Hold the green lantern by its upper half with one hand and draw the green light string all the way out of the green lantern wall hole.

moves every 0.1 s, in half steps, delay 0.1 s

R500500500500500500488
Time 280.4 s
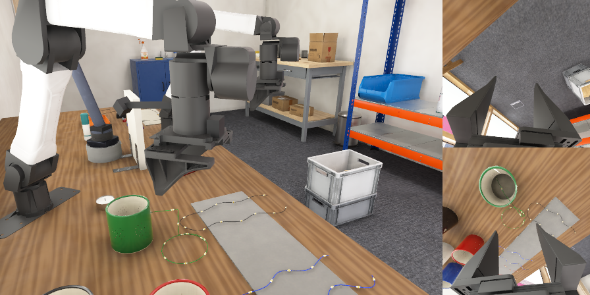C520 R477560369500600500535500594075 L529560508500600500535500594075

R490500499499502499500
R473498496497506497482
R448500490494510492500
R422502485490516487488
R405506482489520486500
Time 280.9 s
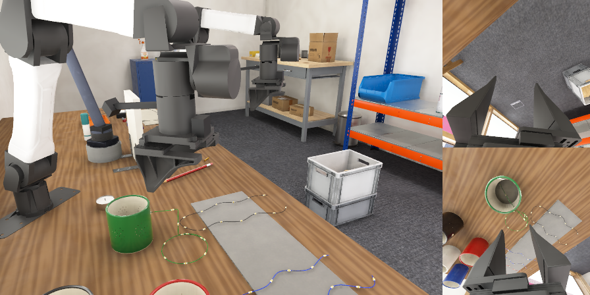C520 R470560367504600498540501592040 L529560508500600500535500594075

R402508482489522486500
R416508485490518487500
R439508488491514492500
R466506492494508494500
R483502494497504497497
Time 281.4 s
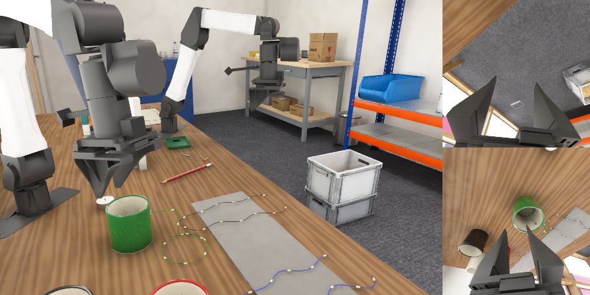C520 R452562364512599489552503586038 L529560508500600500535500594075

R494500497
hold
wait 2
R506512494 L493498482496498501496
R510526490499500499500 L483496460490496501500
R513542487 L470494431483494503496
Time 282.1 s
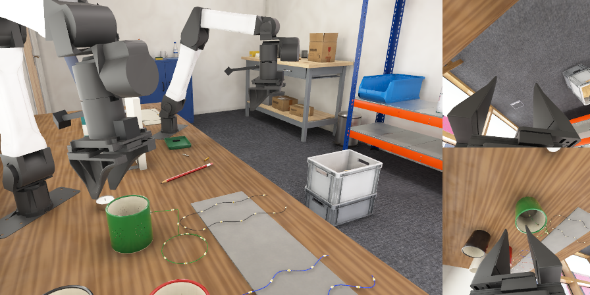C520 R450562363513598488553504585035 L528560507500600499534501594071

R511550486497500497500 L457494404477492503500
R510550487 L446494390476490504496
R506544491 L440494384473488504500
R501532496 L440500381473488504496
R500522497499498501496 L441504380472490506500
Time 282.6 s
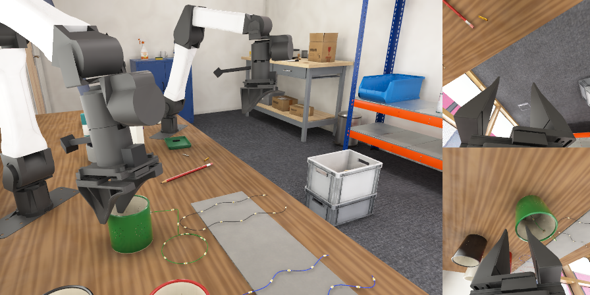C520 R453573361514598486553504585035 L518559486498598482528518594063

R500512500 L446508384473490504496
R499506499500500500500 L449506387473490504500
R499502499 L449506384473488504496
R500500500500500500496 L447504383472488506500
L449504384472490506496
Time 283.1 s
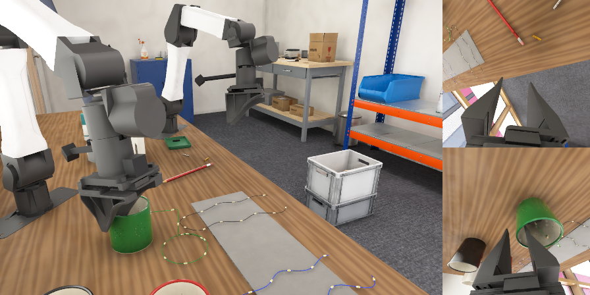C520 R453576360514598486553504585031 L505560458497592460519540590051

R500500500500500500496 L451504384473490504500
L451506390473490504496
R501500499500500500496 L449508390475490506500
L447508389475490506496
R500500500500500500496 L447506386473490504500
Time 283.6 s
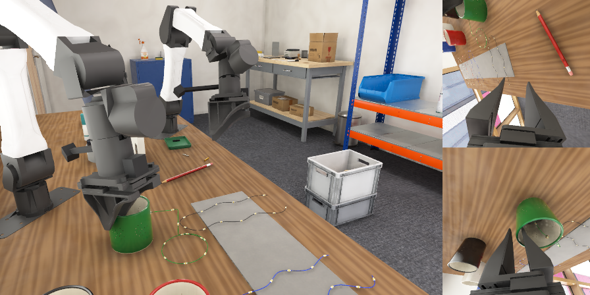C520 R453576360514598486553504585020 L494562431498580440510560580043

L447506386473490504497
R500500500500500500496 L449506387473490504500
L449510390472490506500
R499500499499500501497 L453512394473490504500
L453512394475490506500
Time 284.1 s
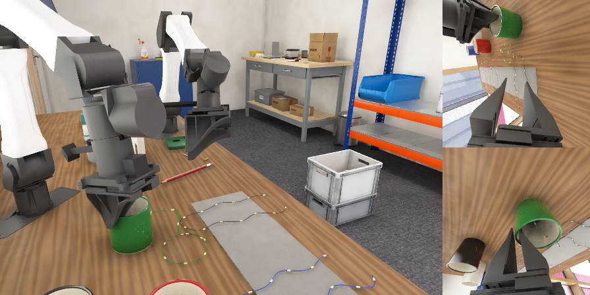C520 R453576361514598487553504585012 L482563405500565424501576565036

R499500499500500500497 L454512398476490504500
L463510421482492504497
L474506446487494501497
L487502470
hold
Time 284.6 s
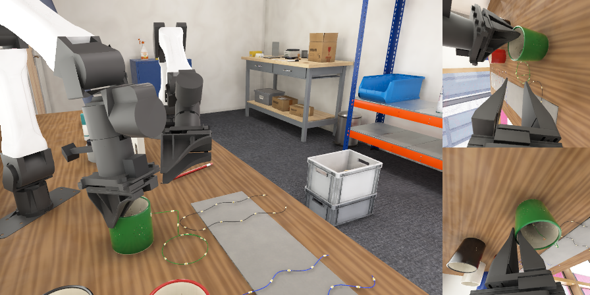C520 R453576361514598487553504585006 L472565384504551414494586551033

L499500496
L500500497499500501500
L501500499
hold
hold
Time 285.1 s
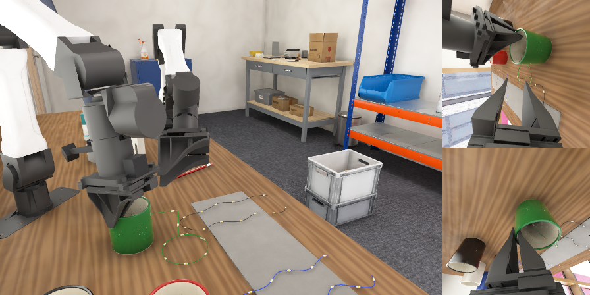C520 R453576361514598487553504585006 L472565383504550414494586550033

L506512486
L511522472
L514534455500500503500
L514540446
L510540448
L508534455
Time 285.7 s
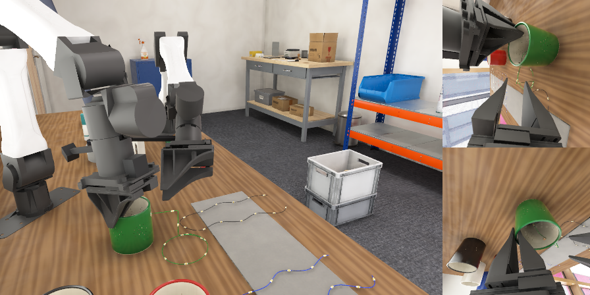C520 R453576361514598487553504585006 L474571375504550414493586550033

L504524467
L501516479
L501510487
hold
hold
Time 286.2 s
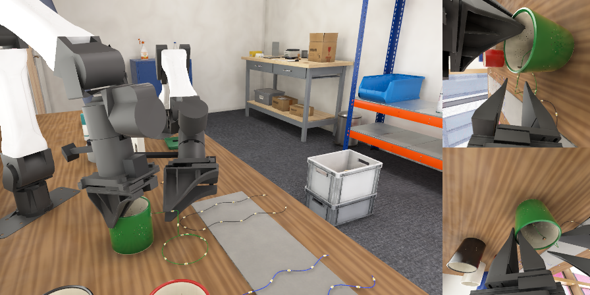C520 R453576361514598487553504585006 L475576368504550413493586550033

L499502501500500500467
hold
hold
hold
hold
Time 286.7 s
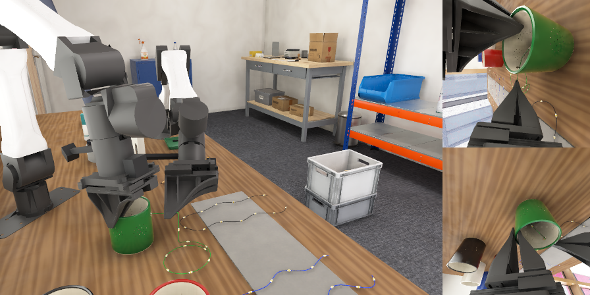C520 R453576361514598487553504585006 L475576368504550413493586550000

hold
hold
L508494503
L517488506
L527476507
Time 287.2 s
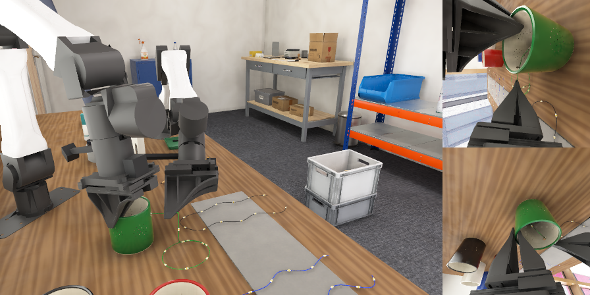C520 R453576361514598487553504585006 L476576368504550413493587550000

L541464507
L547452507
L547446507
L550444507
L552446507
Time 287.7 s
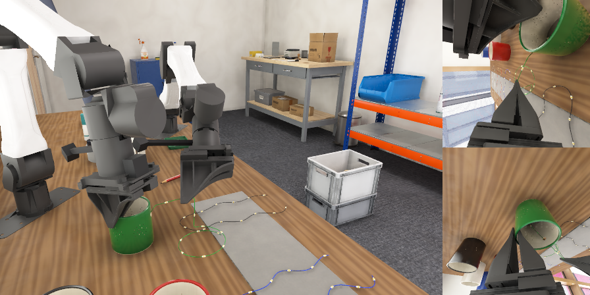C520 R453576361514598487553504585006 L484568370504550414493586550000

L559452508499500501500
L569466510
L575496512
L575526515
L558554512
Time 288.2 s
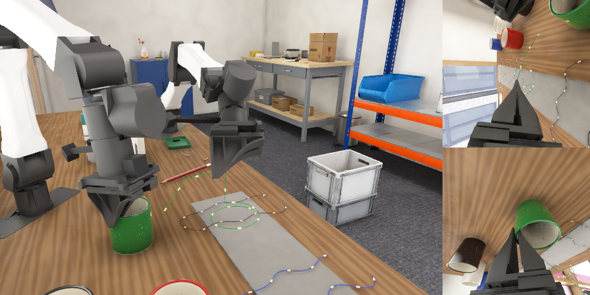C520 R453576361514598487553504585006 L499559371504550413492587549000

L541568510
L523568506
L508562503
L503546500
L500530500
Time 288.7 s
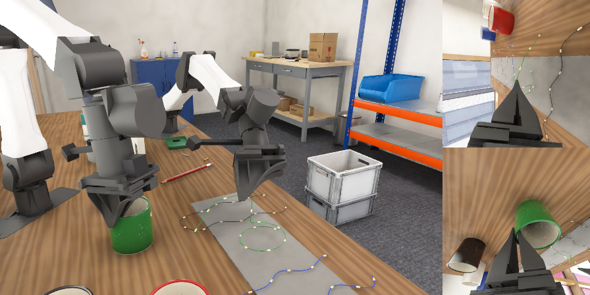C520 R453576361514598487553504585006 L508573373504550413492587549000

L499516499
hold
hold
hold
R500500500500500500509 L497504500501502501524
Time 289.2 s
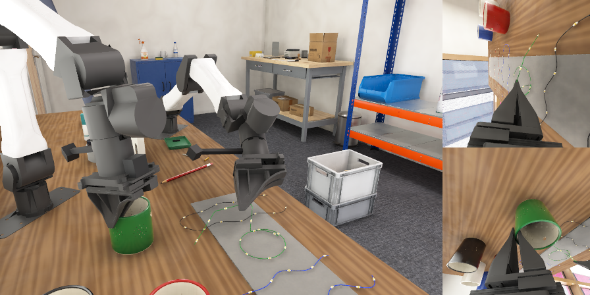C520 R453576361514598487553504585006 L509576373504549413492587549000

hold
hold
L499502501501500499500
R500500500500500500512 L499502501501500499505
L500500508
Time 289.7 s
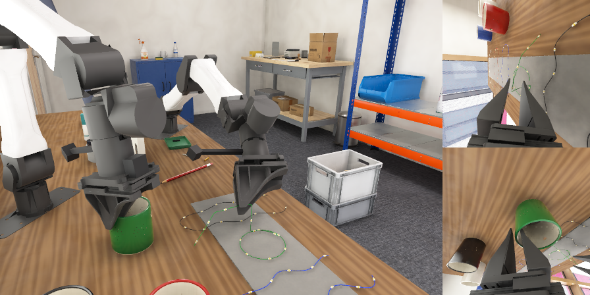C520 R453576361514598487553504585026 L508577373504550413492587550029

R500498500 L497490517
R500490500 L496476530
R500476500500500500503 L496460541499500499505
R500452503 L499446547
R497432506 L497434545500500500503
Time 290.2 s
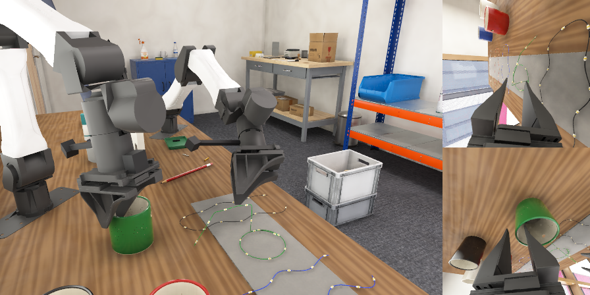C520 R453573361514598487553504585030 L508572380504550414492586550034

R494422506 L499426538
R492422506499500501503 L499426533500502500503
R494432503 L499438524
R494452500 L499456516
R497472500 L499476507
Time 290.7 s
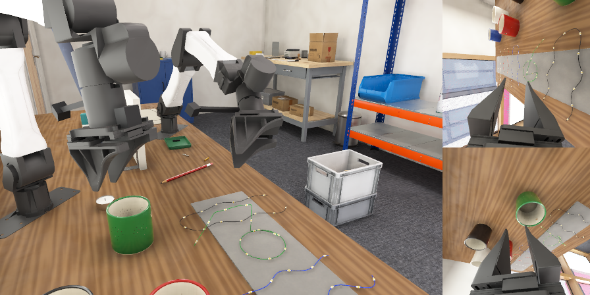C520 R452556361514598486553505585033 L508556387504550413493586550040

hold
L501496501
hold
hold
hold
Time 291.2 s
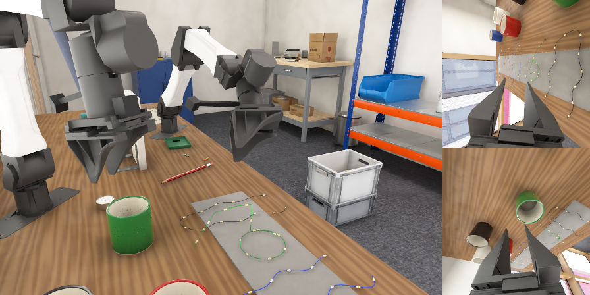C520 R452554362514598486553505585033 L508554388504550414493586550040

hold
hold
hold
hold
hold
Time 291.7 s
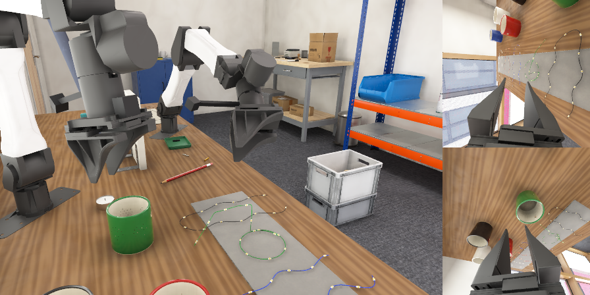C520 R452554362514598486553505585033 L508554388504550414493586550040

hold
hold
hold
hold
hold
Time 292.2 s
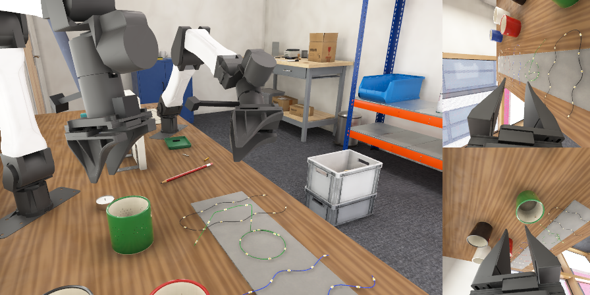C520 R452554362514598486553505585033 L508554388504550414493586550040

done
